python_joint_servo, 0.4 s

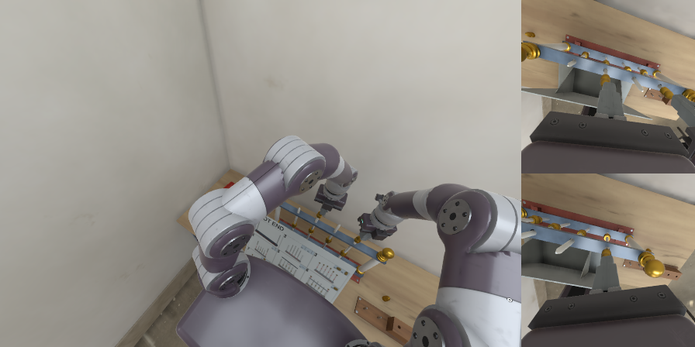R joints -8 20 31 96 0 33 164, 432 -133 314, 2 0 -100, 41 -91 1, 0. L joints -23 11 47 75 0 45 -151, 432 29 344, 2 0 -100, 9 -100 1, 0. Torso joints 856. Base. Camera -1 43 970, 55 36 -75, 55 -84 0
right.servo_j([-0.145, 0.346, 0.543, 1.668, 0.001, 0.572, 2.869])
right.gripper.move(0.000)
left.servo_j([-0.405, 0.200, 0.822, 1.315, -0.006, 0.787, -2.638])
left.gripper.move(0.000)
torso.move(0.856)
base.move(0.000, 0.000, 0.000)

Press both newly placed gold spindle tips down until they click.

right.servo_j([-0.132, 0.278, 0.526, 1.711, -0.006, 0.625, 2.878])
right.gripper.move(0.042)
left.servo_j([-0.360, 0.186, 0.794, 1.317, 0.000, 0.842, -2.644])
left.gripper.move(0.044)
torso.move(0.855)
